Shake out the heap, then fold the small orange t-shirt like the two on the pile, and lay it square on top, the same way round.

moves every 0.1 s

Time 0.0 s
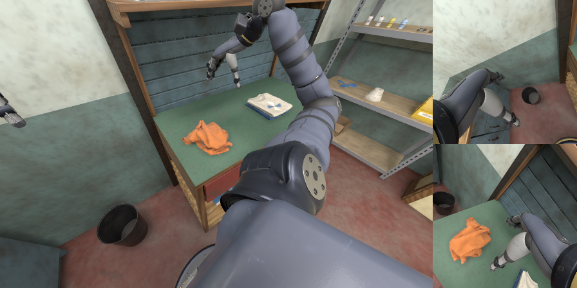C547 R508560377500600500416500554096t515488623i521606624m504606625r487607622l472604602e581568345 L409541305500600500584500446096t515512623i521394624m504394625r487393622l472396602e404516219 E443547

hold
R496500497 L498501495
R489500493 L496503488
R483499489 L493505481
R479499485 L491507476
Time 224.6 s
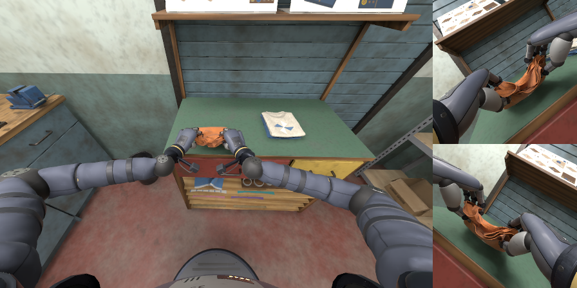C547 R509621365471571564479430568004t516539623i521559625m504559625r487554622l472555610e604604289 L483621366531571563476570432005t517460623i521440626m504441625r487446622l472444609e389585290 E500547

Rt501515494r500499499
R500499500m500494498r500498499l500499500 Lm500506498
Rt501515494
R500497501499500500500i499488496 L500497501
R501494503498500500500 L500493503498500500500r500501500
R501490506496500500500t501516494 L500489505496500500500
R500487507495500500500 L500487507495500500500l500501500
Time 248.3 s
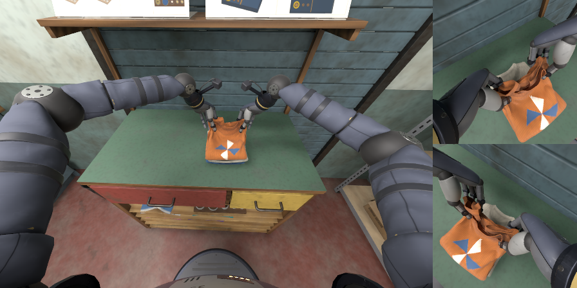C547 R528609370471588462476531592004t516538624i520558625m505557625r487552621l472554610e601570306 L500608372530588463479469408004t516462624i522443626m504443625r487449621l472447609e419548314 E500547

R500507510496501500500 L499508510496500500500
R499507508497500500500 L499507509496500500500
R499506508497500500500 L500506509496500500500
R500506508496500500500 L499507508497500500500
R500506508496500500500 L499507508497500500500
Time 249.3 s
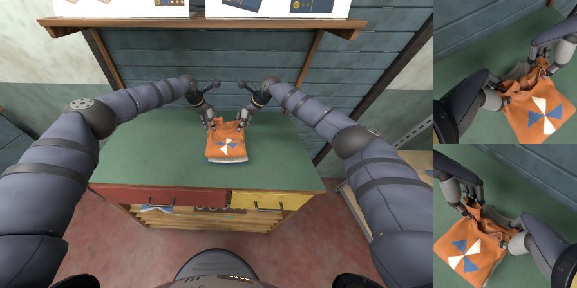C547 R527615379471582451476544587004t516538624i520558625m505557625r487552621l472554610e589571312 L500616380531582452478457413004t516462624i522443626m504444625r487449621l472447609e431557318 E500547

R500502501499500500500 L499501502
L500500501
R500499500
hold
hold
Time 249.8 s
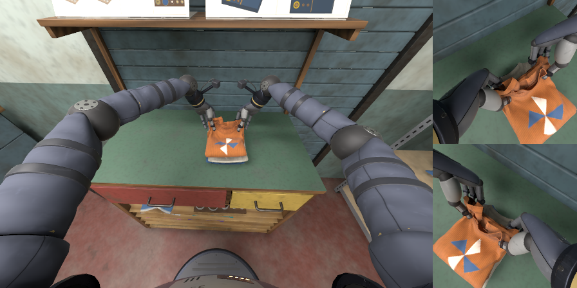C547 R527616379471582450476544587004t516538624i520557625m505557625r487552621l472554610e588571313 L500616381531582451478456413004t516462624i522443626m504444625r487449621l472447609e432558318 E500547

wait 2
R500500500
R500499499 L500498499
R500495496502500500500 L500495496501500500500
R501491494503500500500 L500491494503500500500
R501488491503500500500 L501487491504500500500e487485497
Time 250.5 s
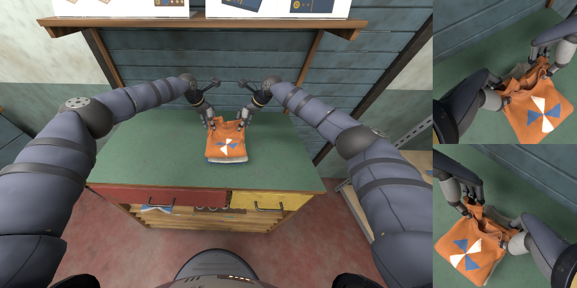C547 R527613377471583453477542588004t516538624i520557625m505557625r487552621l472554610e591571312 L500613379531583454478459412004t516462624i522443626m504444625r487449621l472447609e429556317 E500547

R501486490504500500500 L501486489504500500500
R501485489505500500500 L500484488504500500500
R501484488505500500500e517493492 L501484488505500500500
R501484487505500500500e517491492 L501484487505500500500
R501484486506500500500 L501483486505500500500
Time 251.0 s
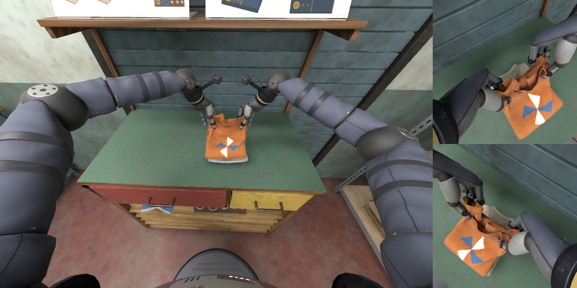C547 R528605371471587461477533592004t516538624i520557625m505557625r487552621l472554610e600568308 L500605372530587462478467408004t516462624i522443626m504444625r487449621l472447609e421547314 E500547

R501484485506500501500 L501483485506500500500
R501483484507499501500 L501483484507500500500
R501483483507499500500 L501482482508500500500
R502482481508500500500 L501481480508500500500
R502482480508500500500 L501481479508500500500e488479489
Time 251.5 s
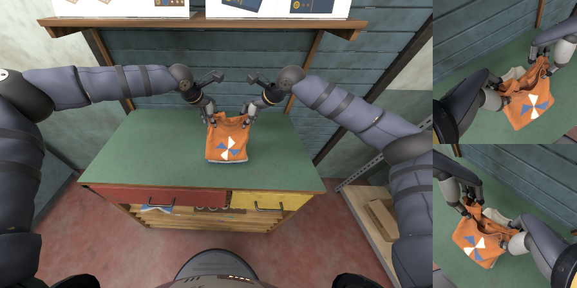C547 R529596362470592475476519595004t516539624i520558625m505557625r487552621l472554610e609565301 L501595363531592475479481404004t516462624i522442626m504444625r487449621l472447609e413538309 E500547

R502484479508500500500 L502483479508500500500
R502486480508500500500 L502485479508500500500
R502488481507500500500 L502487479507500500500
R501489480507500500500 L501489479506501500500
R501491479507500500500 L501491479507501500500
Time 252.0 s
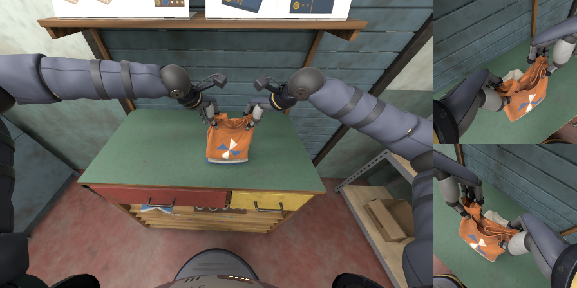C547 R530589351470595489477504597004t516539624i520558625m505558625r487552621l472554610e617563294 L502588352531595489478495403004t516462624i522442626m504443625r487449621l472447609e407530304 E500547

R501492478506500500500 L501491478507500500500e495488491
R502492478506500501500 L501492478506500500500
R502493480506499501500 L502493479506500500500
R501495482505499500500 L502494481505500501500
R500496485504500499500e507494492 L501496485504500501500
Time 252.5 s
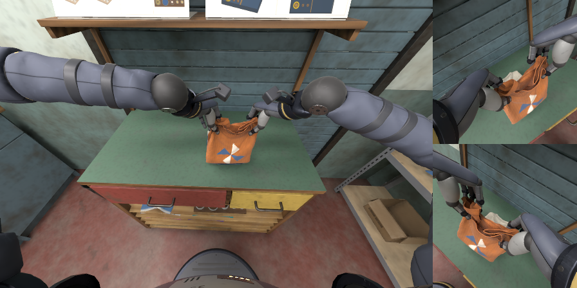C547 R530586341470595499476493597004t516539624i520558625m505558625r487552621l472554610e623563288 L503584341530595500478507403004t516461624i522442626m504443625r487449621l472447609e405525300 E500547

R501498489503500500500e505495493 L500498489503500500500
R500500492 L500500491
R500502494 L500501494501500500500
R500502495501500500500 L500502496
R501504496 L500504496501500500500
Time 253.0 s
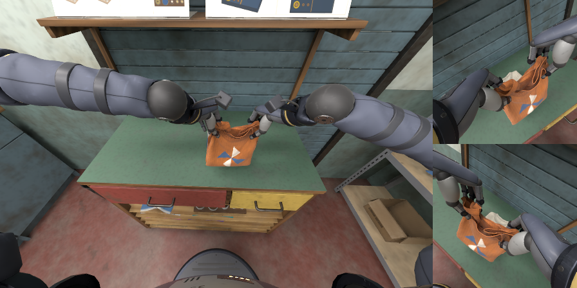C547 R530586337470595502476490597004t516539623i520558625m505558625r487552621l472554610e625562285 L503585337530595503479509403004t516461624i522442626m504443625r487449621l472447609e404525299 E500547

R500504497 L500505497
R500505499 L500505498
R500506500 L500506500
R500507501499500500500 L500507501499500500500
R500508502498500500500 L500508502498500500500e502500502
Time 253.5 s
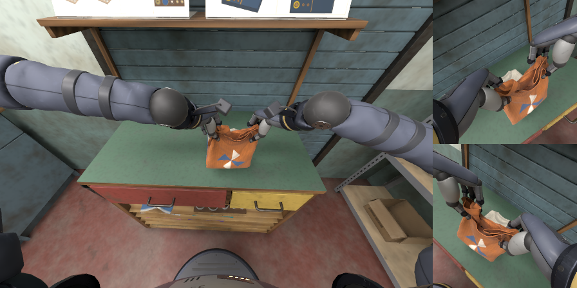C547 R531589337470595501476491597004t516539623i520558625m505558625r487552621l472554610e626563284 L503588337530595502479509403004t516461624i522442626m504443625r487449621l472447609e404526300 E500547

R500508503497500500500 L500508502497500500500
R500508503497500500500 L500508503497500500500
R500508504497500500500 L500508504497500500500
R500507505497500500500 L500507506497500500500
R500506507497500500500 L500506507497500500500
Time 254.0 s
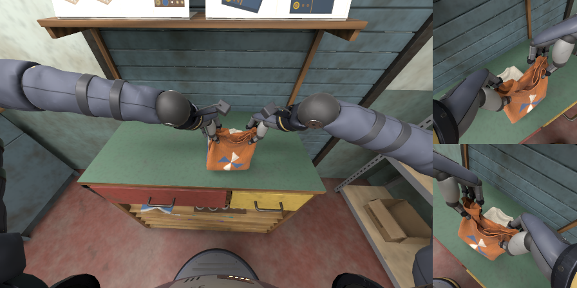C547 R531594339470595496476497597004t516539624i520558625m505558625r487552621l472554610e625565285 L503593339530595496479503402004t516461624i522442626m504443625r487449621l472447609e405528302 E500547

R500505509496500500500 L500505509496500500500
R500505510495500499500 L499505511495500500500
R499505511495500499500 L499505512495500500500
R499505512496500500500 L499505512496500499500
R500505512496500500500 L499505512496500499500
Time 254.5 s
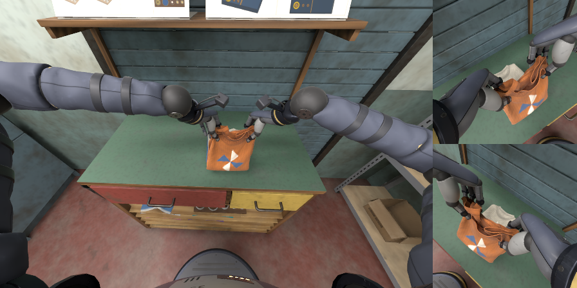C547 R530597345470595487476506597004t516539624i520558625m505558625r487552621l472554610e622566289 L503596345531594488478495403004t516462624i522442626m504443625r487449621l472447609e407531304 E500547

R499505512495500500500 L499506513495500500500
R499506513495501500500 L499506514495500501500
R499507514495501500500 L499506515494500500500e507503505
R499507515494500500500 L499507515494500500500
R499506516494500500500 L498507516495500500500
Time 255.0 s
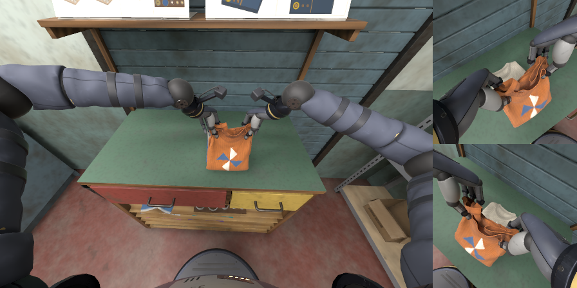C547 R530601352470593477476516596004t516539624i520558625m505558625r487552621l472554610e617567294 L502600353530593478478484404004t516462624i522442626m504443625r487449621l472447609e410534306 E500547

R499506516495500500500 L498506515495500500500
R499505514495500500500 L498505513495499500500
R499504510496500500500 L499504511496499500500
R499503507498500500500 L499503508497500500500
hold
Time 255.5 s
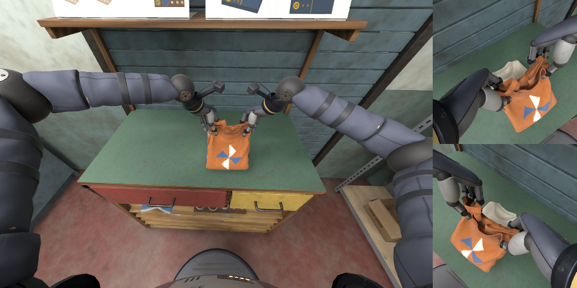C547 R529603358470591470476523594004t516539624i520558625m505557625r487552621l472554610e612568299 L502602359530591471479476405004t516462624i522442626m504443625r487449621l472447609e412538309 E500547

L500500500
hold
hold
hold
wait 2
R500499500499500500500
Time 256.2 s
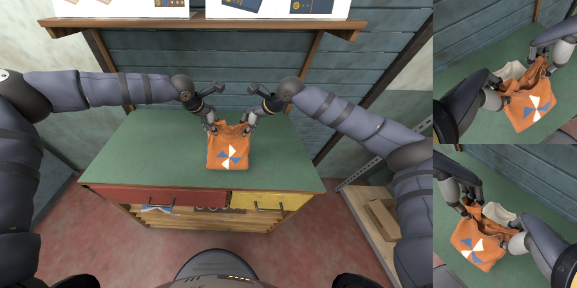C547 R529603358470591470476523594004t516539624i520558625m505557625r487552621l472554610e612568299 L502602359530591471479477405004t516462624i522442626m504443625r487449621l472447609e412538309 E500547

R500500501 L500500501499500500500
R500501504499500500500 L499501504498500500500
R500503507497500500500 L499503507497500500500
R499504509496500500500 L499504509496500500500
R499505510496500499500 L499505511496500500500
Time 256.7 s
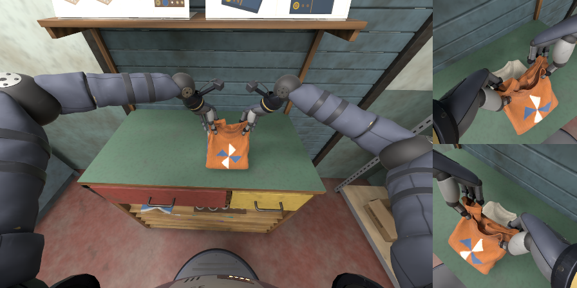C547 R529604361470589466476528593004t516539624i520558625m505557625r487552621l472554610e609568301 L501603362530589466479472406004t516462624i522442626m504443625r487449621l472447609e414540310 E500547

R499505511495500499500 L499506512495500500500
R499505512495500500500r500499500 L499506512495500500500
R499506513495500500500 L499506513495500500500
R499506512495500500500 L499506512495500500500
R499505511495500500500 L499506511495500500500
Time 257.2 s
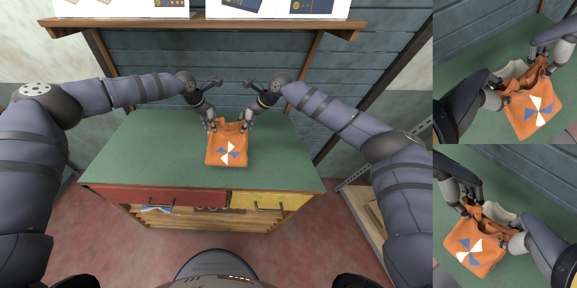C547 R528607367470585457476537590004t516539624i520558625m505557625r487552621l472554610e602569306 L501607368530585458478463410004t516462624i522442626m504444625r487449621l472447609e419546314 E500547

R500505510496500500500 L499506511496500500500
R500505510496500500500 L499506509496500500500e511506504
R499506509496500499500e488497507 L499505509496500500500e511504503
R499506508496500499500 L499506509496500500500
R499506509496500500500 L499507509496500500500
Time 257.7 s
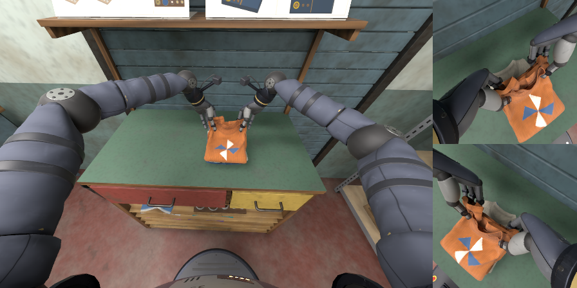C547 R528610372471582450476545586004t516538624i520558625m505557625r487552621l472554610e595568310 L500610373530581450478455413004t516462624i522442626m504444625r487449621l472447609e426550316 E500547

R499507509496501500500 L499507509496499500500
R500506508497501500500 L500506508496499500500
R500506507497500500500 L500506507497500500500
R499505507496500500500 L499506507497500500500
R499505506497500500500 L498506507497500500500
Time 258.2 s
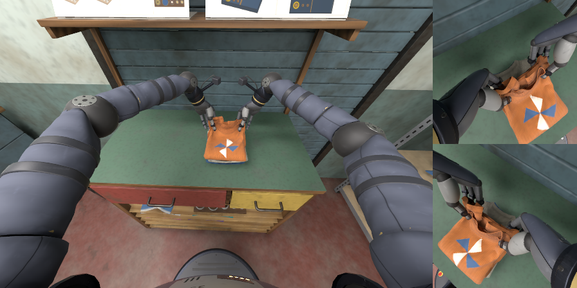C547 R528613377470578444477551583004t516538624i520558625m505557625r487552621l472554610e588569313 L500613378531578445479449416004t516462624i522443626m504444625r487449621l472447609e433555318 E500547

R499504505498500500500 L499505506497500500500
R500504504498500499500 L500503504498500500500
R500502503498500499500 L501502502499500500500
R500501502 L499501501499500500500
hold
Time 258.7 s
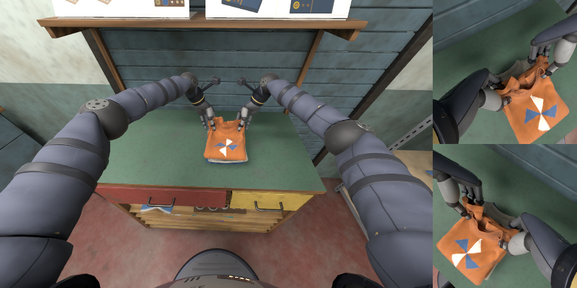C547 R528615378471576442477553581004t515538624i520558625m505557625r487552621l472554610e583569315 L500615379531576443478447418004t516462624i522443626m504444625r487449621l472447609e437557318 E500547

L500500500
hold
hold
R500500501
R500500502
R500500503
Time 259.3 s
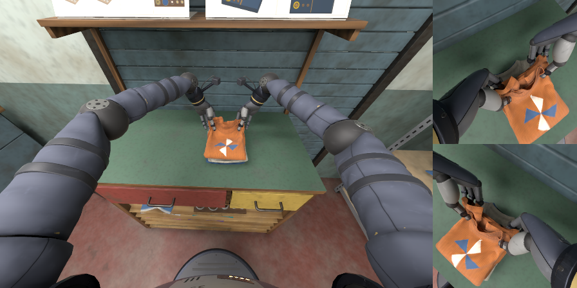C547 R527615379471576442477553581004t515538624i520558625m505557625r487552621l472554610e583569315 L500615379531576443478447418004t516462624i522443626m504444625r487449621l472447609e438558318 E500547

R500500503 L499501499
R500500503
R500501503t501515494i500490497m500495498 Lt501481493m501505498
R500501502t501514495i500491497 L500501500t500487496i499509497m501503499r500498500l500498500
R500501502501500501500t501513495 L500501501501500500500t500497499i499502499m500499500r500494500l500494500
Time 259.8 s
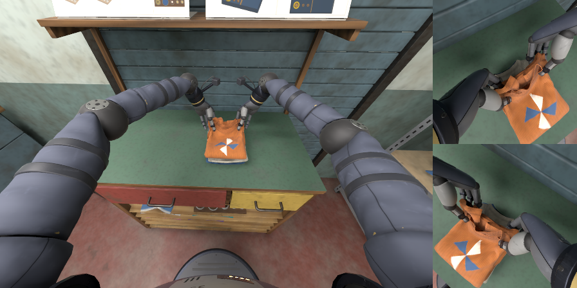C547 R527615380471576442477553582004t516538624i521557625m504557625r487551621l472554610e581569316 L500616379531576443478447418005t516462625i521443626m504443625r487448621l472446609e437558318 E500547

R500500502502500501500t501508497i500494498m500497499r500503500l500502500 L501500502502500500500t499503500i499499500m500498500r500492500
R500500502503500500500t500499500i500500499m500502500r500508500l500506500 L500500502503500500500t499505500i500497500m500496500r500492500l500493500
R499500503504500500500t499495500i500503500m500504500r500509500l501506499 L500500503503500500500t499505500i500497499m500496500l500494500
R499501502504500500500t499493500i500506500m500506500r500509500l500507500 L500500504504500500500t499506500i500496499m500496500r500495500l500493500
R499500502504500500500t499493500i500506500l500507500 L500500504504500500500t500503500
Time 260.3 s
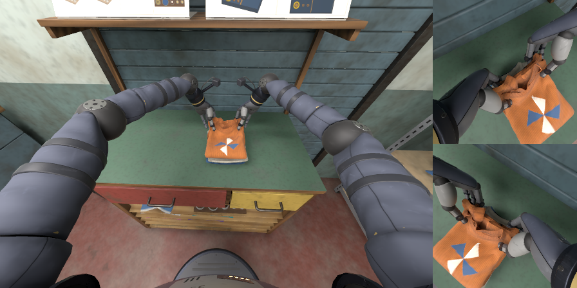C547 R527616382470580447476548585015t515532624i521562625m504562625r487562621l472562609e582570315 L500616381531579448478452415018t515470625i521438625m504437625r487438621l472435609e436558318 E500547

R499500503504500500500t500494500i500505500m500504500r500505500l500507500 L500500503504500500500t500503500i500496500m500497500r500496500l500496500
R499500503504500500500t500497500 L500500503504500500500r500497500
R499500503505499499500t500497500i500503500m500504500r500504500l500505500 L500500504505500501500t500503500i500496500m500496500r500496500l500496500
R500500504505499499500 L501500504506501501500t500503500
R500500504506499500500t500496500i500504500m500504500r500504500l500504500 L501500505506501501500t500504500i500496500m500496500r500496500l500496500
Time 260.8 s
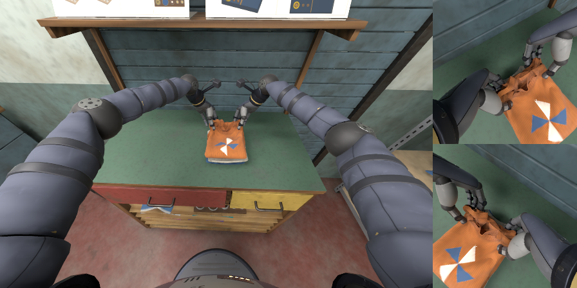C547 R527616384472584454476540588026t515527624i521567625m504568625r487568621l472570609e584570314 L500616384529584455478460411026t515473625i521432625m504433625r487432621l472430609e434557318 E500547

R499500504506499500500 L501500505506501501500
R499499505506499499500t500495500i500504500m500504500r500504500l500504500 L501500505506501501500t500504500i500496500m500496500r500496500l500496500
R500499505507499499500 L500500505506501501500
R500499505507499499500i500502500m500503500r500503500l500503500 L500500505507501501500t500503500i500498500m500497500r500497500l500497500e497493499
R499500505506499499500e504497499 L500500505507501501500e496494500
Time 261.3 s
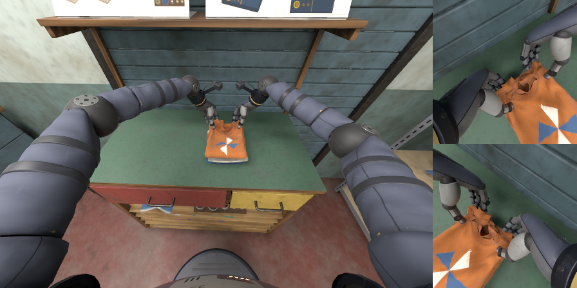C547 R527616387474590464474529592036t514521624i521572625m504572625r487573621l472575609e587570313 L500616387527590465477471407036t514478625i521428625m504428625r487427621l472425609e433554318 E500547

R499500505506499499500t501498500i500502500r500502500l500502500 L500499505506501501500t501502500i500499500m500498500r500498500l501498500
R500499505507499499500i500501500m500501500l500501500 L500499506506501500500
R500500505506499499500i500502500m500501500r500501500l500501500 L500499506506501501500t500502500i500498500r500499500
R501500506506500500500i500501500m500501500l500501500 L501499506506501501500m500499500l500499500
R500500506506500500500t500498500i500501500m500502500r500501500l500502500 L501500506506501501500t500502500i500498500m500499500r500499500l500498500
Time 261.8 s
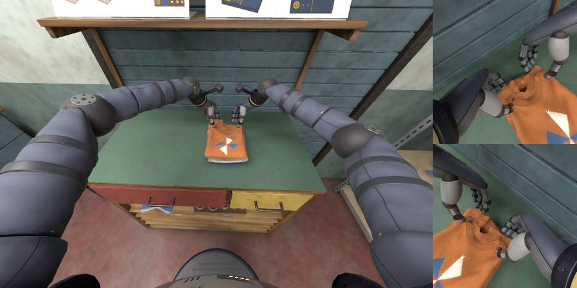C547 R527616391476594475473518595039t515520624i521574625m504574625r487575621l472577609e588570313 L500616391525594475475481405040t515480625i521426625m504426626r487426621l473423609e432554318 E500547

R500500506506499499500i500501500 L500500506506500501500
R500499506505499499500 L500499507506500501500r500499500
R500499507505499499500 L500499507505501501500
R500500507505499499500 L501499507504501501500
R499500507504500499500 L501500508504501501500
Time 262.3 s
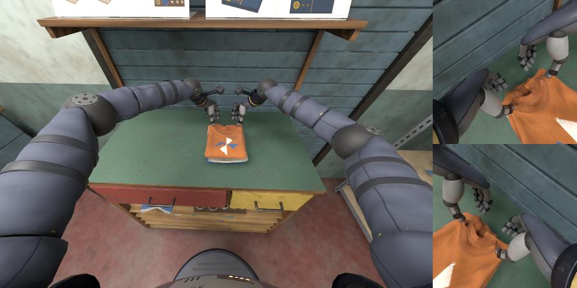C547 R527616395478596484472510596042t515518624i521575625m504575625r487575621l472578609e589571313 L500616395522596484474490404042t515481625i521425625m504425626r487425621l473422609e433554318 E500547

R500500508504500498500 L500500508504501501500
R500499508504499498500 L499500507504500501500
R500499506503499499500 L500500506503500501500
R501499504503500500500 L500499506503501501500
R501499504504500500500 L500498504504501501500
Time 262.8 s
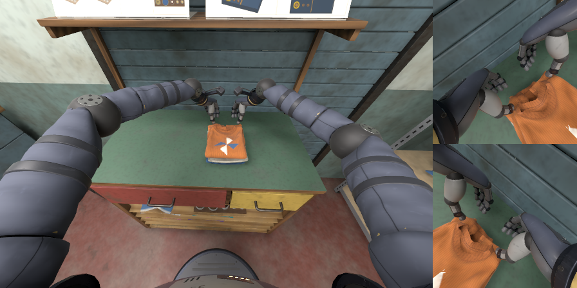C547 R527616399480597490472504596042t515518624i521575625m504575625r487575621l472578609e587571313 L500616399520597490473496404042t515481625i521425625m504425626r487425621l473422609e435555318 E500547

R502497503504499500500 L499497503504500501500
R502494501503499500500r500501500 L498494502503500501500m500499500r500499500
R502491501503500500500 L498491501503501500500
R502488501503500500500 L498488501503501500500e496491499
R502486501503499500500 L498486501503500500500e496488498
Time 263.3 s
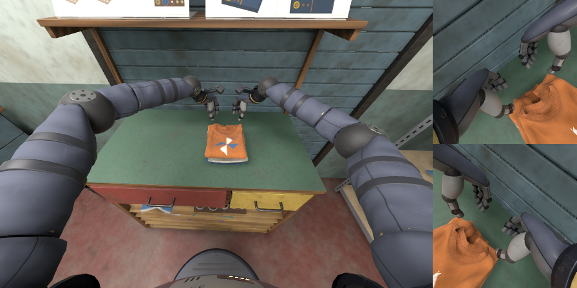C547 R528612400480598496470498595042t515518624i521575625m504575625r487576621l472578609e589570312 L499611400519598496472502404042t515481625i521425625m504424626r487424621l473422609e433552318 E500547

R501485500503499500500i500501500 L498486501503500500500t500501500
R502486500503500500500 L498486501503501500500
R502487501503500500500 L498487501503501499500
R501489501 L499490500
R500493500501500500500 L499493500501500500500
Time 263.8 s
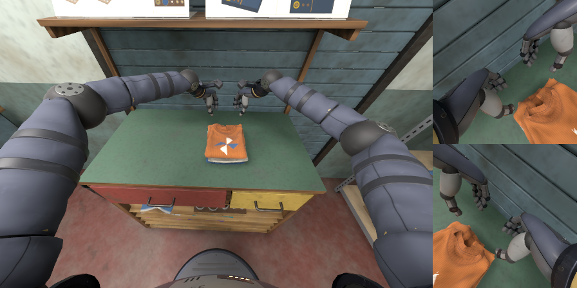C547 R529605401480598500470494595042t515518624i521576625m504575625r487576621l472578609e591567312 L499605401520598500472506404043t515482624i521425625m504424626r487424621l473422609e430547317 E500547

R500497500
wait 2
L500500500
hold
Rt500498500i500502500m500502500r500502500l500503500 Lt500501500i500498500m500499500r500499500l500498500
R502498498t500497500i500503500m500503500r500503500 L498498498t500503500i500497500m500497500r500497500l500497500
